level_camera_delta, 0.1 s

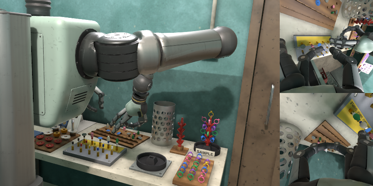R -13 403 1102, -15 92 36, -95 -2 -32, 0, tips 0 -8 129, 23 88 141, 0 4 130, -23 87 140. L -167 324 1115, 52 84 -12, 80 -53 -26, 15, tips 0 17 145, 23 -102 129, 0 -16 147, -23 -102 129. Base. Camera 500, 1 22 98, 100 -5 0

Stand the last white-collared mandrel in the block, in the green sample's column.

R485492496512471506500t500502499i500502498m500495497r500503498 L509501513498516487501t500500500i500500501m500501500r500500500 B500500500
